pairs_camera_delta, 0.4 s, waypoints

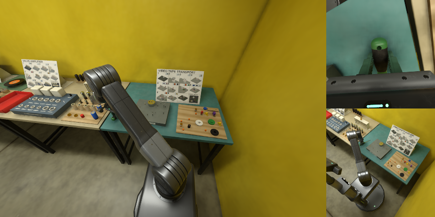R -392 65 902, 0 72 69, -90 -30 31, 32. Base. Head 8 43. Camera 1527, 0 -72 -69

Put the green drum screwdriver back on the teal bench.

position x=+0 y=+3 z=+2 rotation rx=+0.1 ry=-0.1 rz=+0.1 grip=+21 | base forward=+0 left=+0 turn_left=+0.0
